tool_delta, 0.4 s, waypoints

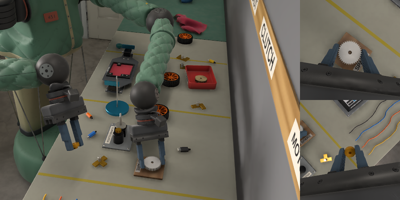R -177 657 706, 29 84 -47, -62 -20 -75, 24. L 42 778 766, 15 83 -53, -96 0 -28, 55. Camera 1646, 3 58 82, 100 -4 0

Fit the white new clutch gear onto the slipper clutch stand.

R500500500500500500495 L505500492500500500495
